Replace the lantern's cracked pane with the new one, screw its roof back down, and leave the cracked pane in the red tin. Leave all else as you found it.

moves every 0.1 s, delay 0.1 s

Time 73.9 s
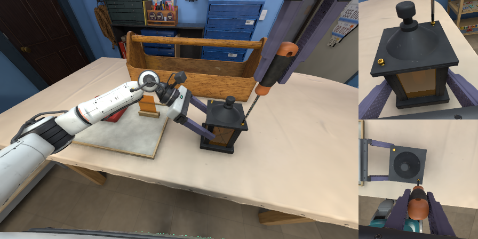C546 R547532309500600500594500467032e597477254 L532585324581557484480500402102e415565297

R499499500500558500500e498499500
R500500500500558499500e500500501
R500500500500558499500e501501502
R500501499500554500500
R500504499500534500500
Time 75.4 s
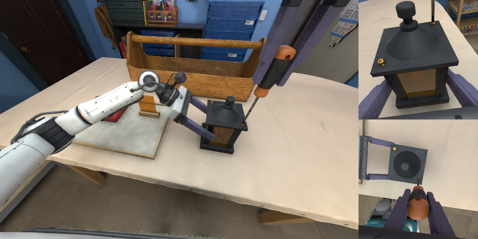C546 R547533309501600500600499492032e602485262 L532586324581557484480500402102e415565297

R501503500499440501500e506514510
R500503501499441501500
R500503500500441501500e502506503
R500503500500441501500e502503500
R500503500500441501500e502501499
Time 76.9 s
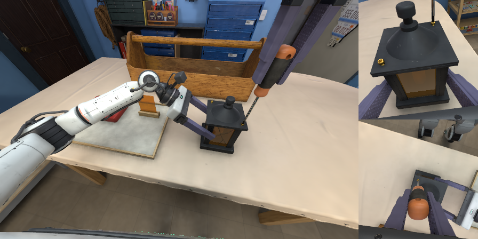C546 R547533309501600500400501501032e603490266 L532585324581557484480500402102e415565297

hold
hold
R500499499e499497498
R500495499499504500500e496491494
R500494499500524500500e495486489
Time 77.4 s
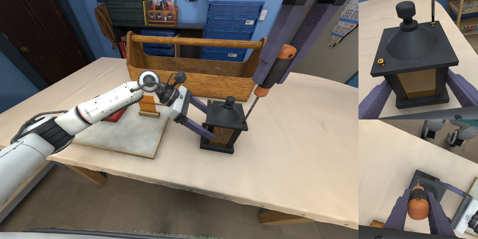C546 R547532309500600500400500496032e603490266 L532585323581557484480500402102e415565297

R500496499500546500500e495485487
R500499500500556500500e496486488
R500500500500557500500
R500500499500558500500e495488488
R501499499501558500500
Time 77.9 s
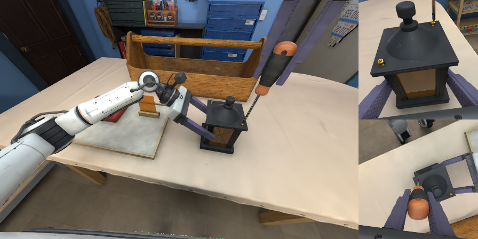C546 R547532309500600499443500582032e600482259 L532585324581557484480500402102e415565297

R500499499501558500500
R500500499500558500500
R500500499500558500500
R500499499500558500500e496494495
R500499499500558500500e500499500
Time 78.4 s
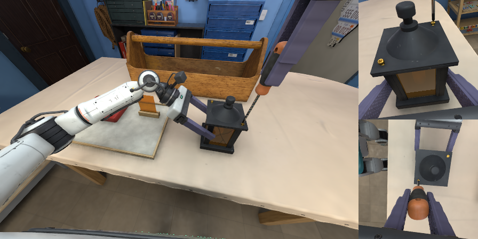C546 R547531309500600500547500588032e597477254 L532585324581557484480500402102e415565297

R500500499500558500500e500500500
R500500499500558500500e500500500
R500500499500558500500e500500500
R500500499500558500500e499499499
R499500499500558500500e499499499
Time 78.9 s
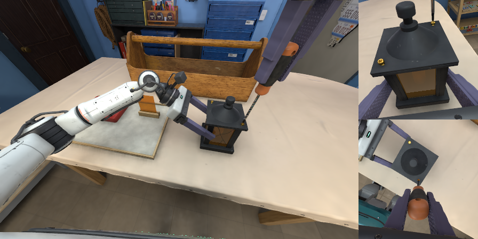C546 R547532309500600500599500510032e597477254 L532585324581557484480500402102e415565297

R499499500500558500500e500501501
R499499500500558500500e500501502
R500500500500558500500e499499500
R500500499500558500500e499499500
R500500499500558500500e500501501
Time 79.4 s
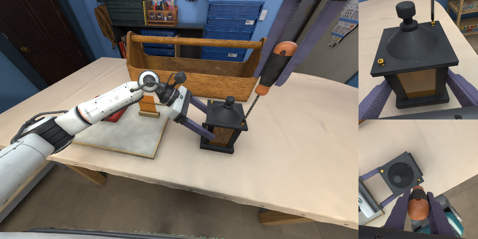C546 R547532309500600500545500411032e597477254 L532585324581557484480500402102e415565297

R500500500500554500500
R500504500499534500500
R499506500500508500500
R500505499500478500500e504503503
R500503499500454500500e508509508
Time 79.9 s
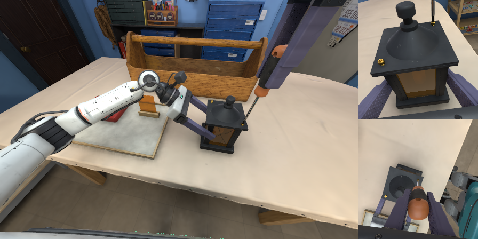C546 R547533309500600500502500400033e596476253 L532585324581557484480500402102e415565297

R501503499500443500500
R501503500500441500500
R501503500499441501500
R501503500499441501500e508514511
R500503500500441501500
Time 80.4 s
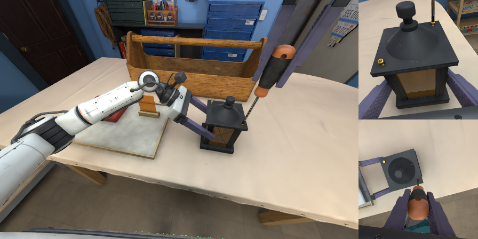C546 R547533309500600500592499461032e601484260 L532585324581557484480500402102e415565297

R500503500500441501500
R500503500500440501500
R500503500500440501500e506513510
R500503500500441501500
R500503500500441501500e503506503
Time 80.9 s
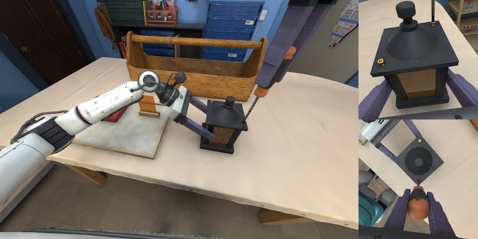C546 R547533309501600500583499555032e603489265 L532586324581557484480500402102e415565297

R500503501499441501500e501502499
R500503501499441501500e501502501
R499503500499440501500e502501500
R499503500500440501500e502503501
R499503500500441501500e501502500
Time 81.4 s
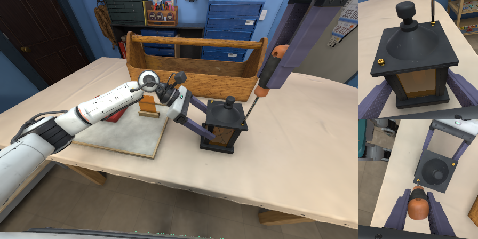C546 R547533309501600501478500598032e603490266 L532585324581557484480500402102e415565297

R499503500499441501500e501502501
R499503500499441501500e501501501
R499503500499440501500e501501501
R499503499499440501500e501503502
R499502499499445500500e500500500
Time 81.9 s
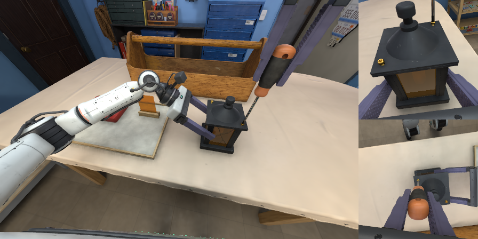C546 R547533309500600500407500536032e603490266 L532585324581557484480500402102e415565297

R499499499499465500500
R500495499499491501500e498496497
R500494499500522501500e497491493
R500496499500545500500e497488490
R500499499500555500500e496488490
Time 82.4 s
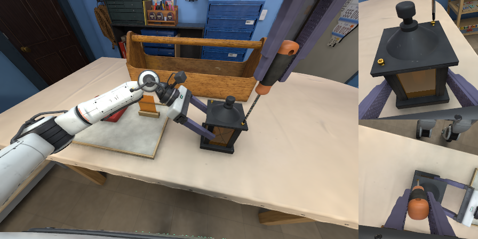C546 R547531309500600500402500520032e603488265 L532585324581557484480500402102e415565297

R501500500500558500500
R501500500500558500500e495487488
R500499499500558500500
R500499499501558500500
R500500499500558500500
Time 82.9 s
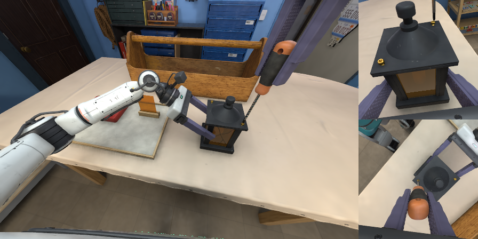C546 R547531309500600500472500596032e600482259 L532585324581557484480500402102e415565297

R500500499500558500500
R500499499500558500500
R500499498500558500500e496494494
R500500499500558500500e499499499
R500500499500558500500e500501501
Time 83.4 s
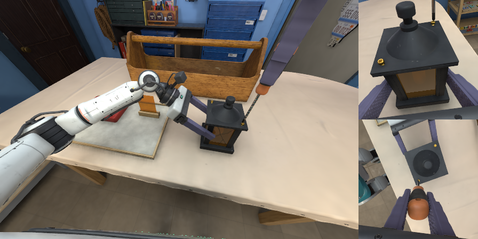C546 R547531309500600500573500569032e597477254 L532585324581557484480500402102e415565297

R500500499500558500500e501501502
R500499499500558500500e499499501
R499500499500558500500e498499500
R499500500500558500500e499500501
R500500500500558500500e498499500
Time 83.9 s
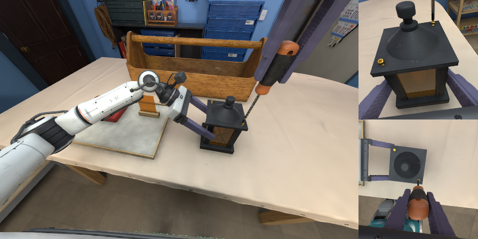C546 R547531309500600500595500467032e597477254 L532585324581557484480500402102e415565297

R500499500500558500500e499499500
R499499499500558500500e499500501
R500499500500558500500e500501502
R500500500499555500500
R500500499499534500500
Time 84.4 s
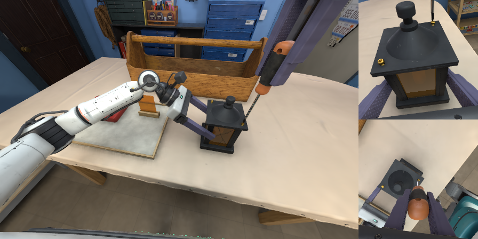C546 R547531309500600500515500401032e597477254 L532585324581557484480500402102e415565297

R500499499500512500500
hold
hold
R499504500
R499508499500496500500
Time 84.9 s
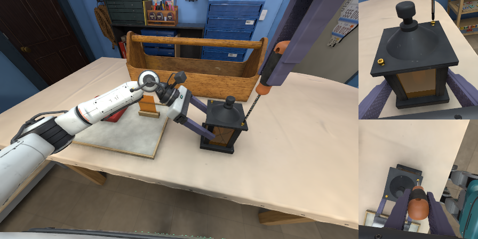C546 R547531309500600500495500400032e596476253 L532585324581557484480500402102e415565297

R500506499500477500500
R501503499500456500500
R501503499499446500500
R501503500500443500500
R501503500500443500500
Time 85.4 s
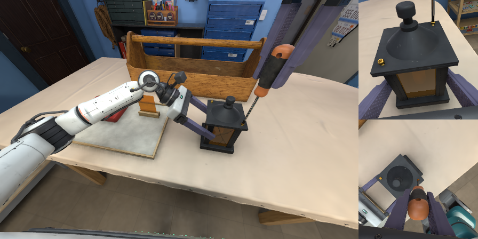C546 R547533309500600500565500424032e600482259 L532585324581557484480500402102e415565297

R501503500500443501500
R501503500500443501500e507513510
R501503500500443501500
R500503500500443501500
R500503501500443501500
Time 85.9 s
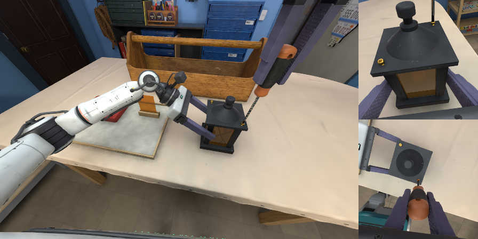C546 R547533309501600500598499519032e603489265 L532585324581557484480500402102e415565297

R500503501500443501500e503506504
R500503501500443501500e503503500
R500503500500443501500e502501499
R500503501500443501500e502502500
R499503501500443501500e502502500
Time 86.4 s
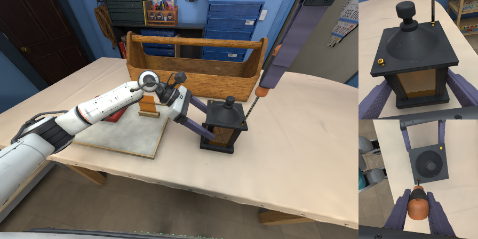C546 R548533309501600500541500591032e603490266 L532585324581557484480500402102e415565297

R499503500499443501500e501501500
R499503500499443501500e501502501
R499503500499443501500e502502501
R499503500499443501500e502504502
R499503500499443501500e501502500
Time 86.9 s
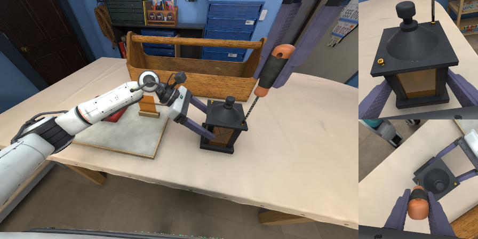C546 R547533309501600500441500581032e603490266 L532586324581557484480500402102e415565297

R499503499499443501500e501502500
R499503499499444501500e501501500
R499503499499443501500
R499503499499447500500e502509507
R500503499499467500500
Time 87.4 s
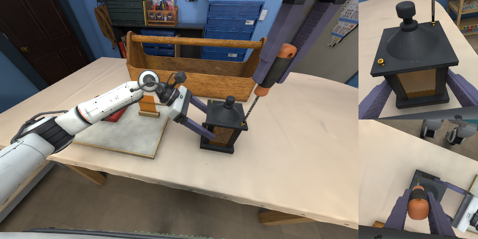C546 R547532309500600501401500489032e603491267 L532585324581557484480500402102e415565297

R500503499499488501500
R500503499499497501500
R500503499
hold
R500502499499500500500 L500498500500500501520
R500496499
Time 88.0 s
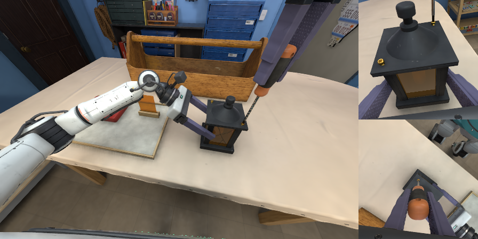C546 R547532309500600501405500469032e604492268 L532585324581557484480500402102e415565297

R501490499499502501500e498492495
R505489496497510505500e505492487
R510494494495518509500e515500485
R513500494494522512500e522510486
R514502494493524513500e525514485 L499501500
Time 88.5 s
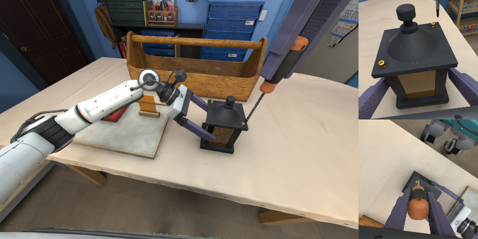C546 R549529308493600497402492483032e606491264 L532585324580557484480500402122e415564298

R513503493493524513500e525515483 L494498501
R513502494493524512500 L488492502
R513503494493524512500 L478485504
R513503495493524512500 L471477506
R513502495493524512500 L473467505
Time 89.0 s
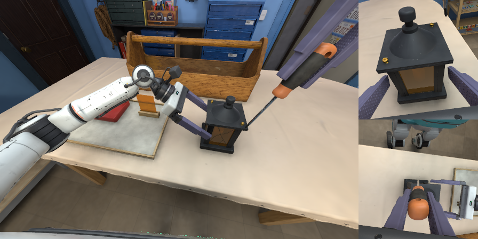C546 R557531304464593494412468535032e622502252 L525580325580557484481500402122e409561296

R513502496493524512500 L481459503
R514502496493524513500 L495454501
R515502496493524513500 L507454499
R515502496493524512500 L519460496
R515502497493524512500 L526468494
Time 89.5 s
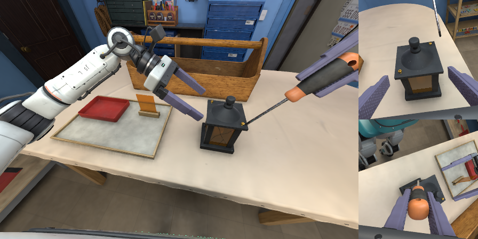C546 R564532302444583503442458570032e631512241 L520559326580557484480500402122e409552299

R515502497493524512500 L523479495
R516502497493525513500 L515489497
R515501498494525513500 L507495499
R516501498493524512500
R517502498493524512500
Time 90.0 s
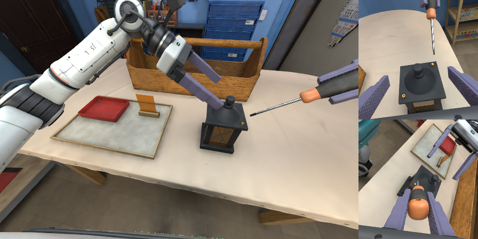C546 R572533301431569523491461591032e637529226 L529549324580558484480500402122e417545303

R517502498493524513500 L500501500
R517502498493524513500
R518503498493524512500e496531477
R518503498493524512500e494530480
R518502498493524512500
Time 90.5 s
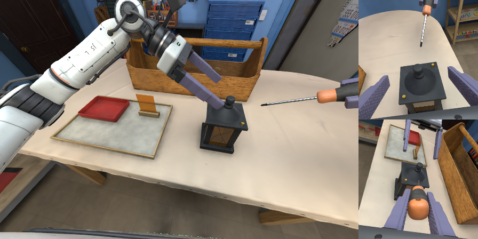C546 R583535299434556549546479586032e636548209 L529549324580557484480500402122e417545303

R518502498493523512500
R517503497494521511500
R513502498496515508500
R508501499497510505500
hold
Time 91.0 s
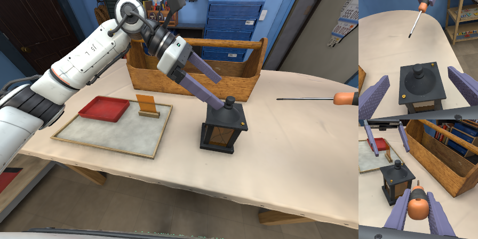C546 R591536298444550566575497566032e633556202 L529549324580557484480500402122e417546303

R501500500500501501500
hold
hold
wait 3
R500500501 L500501500
hold
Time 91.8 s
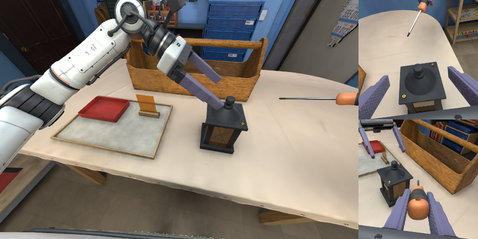C546 R592536298446550568578500563032e632557201 L529549324580557484480500402122e417545303

hold
hold
L505504499500500500460
L512509498501500500460
L522515496501500500460
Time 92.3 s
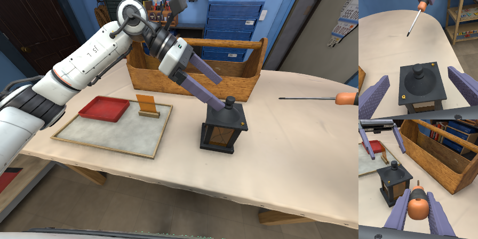C546 R592536299446550568578500563032e632557201 L532551324580558484480500402114e418546303

L528518495500500500460
L523517495500500500460
L515511497500500500468
L507505499
hold
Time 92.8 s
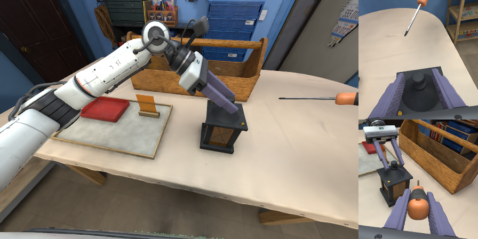C546 R592536299446550568578500563032e632557201 L542558322580558484480500402050e425549305

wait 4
L500500500500500500460
L500500500500500500460
L500500500500500500460
hold
L500500500500500500465
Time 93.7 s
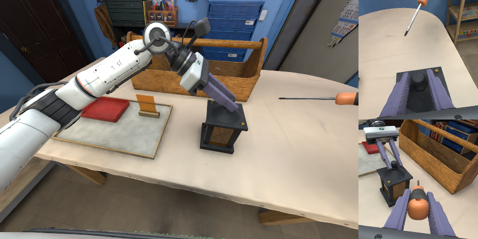C546 R592536299446550568578500563032e632557201 L542558322580558484480500402026e425549305

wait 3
L500497500
L500495500
L500490500
L499488499
L499487499
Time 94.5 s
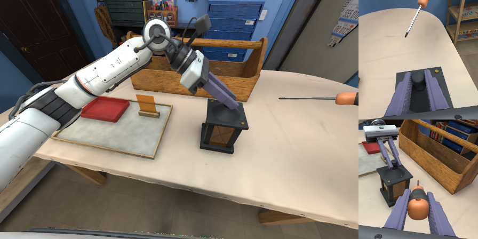C546 R592536299446550568578500563032e632557201 L542557322580558484480500402026e425548305

L500489500
L500493500
hold
hold
hold
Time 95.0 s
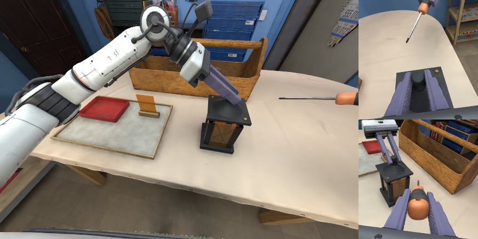C546 R592536299446550568578500563032e632557201 L542552322580558484480500402026e426546305

L494499498
L485499495
L472499490
L461498486
L455498484
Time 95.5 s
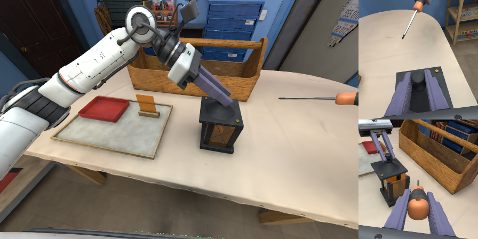C546 R592536299446550567578500563032e632557201 L531552318580558484481501402026e415547302

L453499483
L452501482499501500500
L453506483
R500500500500501500500 L463520487
L474535491500501500500
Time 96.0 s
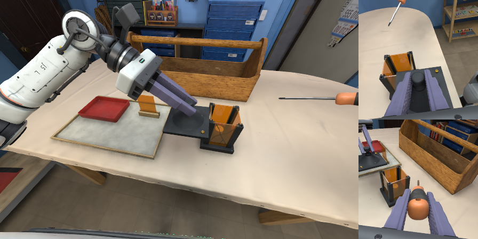C546 R592536299446550568578500562032e632557201 L507556310580557484480500402026e394552290

R500500500 L487545495
L496550498
L500551500
L500549500
L499541500
